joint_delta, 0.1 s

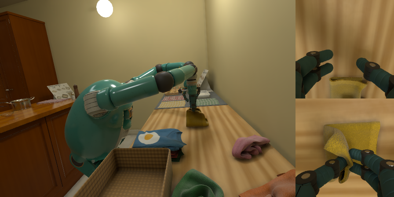R joints 132 24 -77 65 100 -96 -19, 540 83 881, -1 -3 -100, 2 100 -3, 1, tips 0 -4 145, 12 13 147, -12 13 146. L joints 136 81 -95 98 -71 88 42, 536 278 900, 0 0 -100, 100 -2 0, 35, tips 0 26 145, 12 -26 147, -12 -25 147. Torso joints 322. Base. Camera 512 -887 1156, -24 95 -18, 97 22 -12

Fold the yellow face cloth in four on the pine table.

R502446493436488499487499t500516491i500486495m500490496 L500500500500500500500499t500501500i500500500m500499500 B500500500
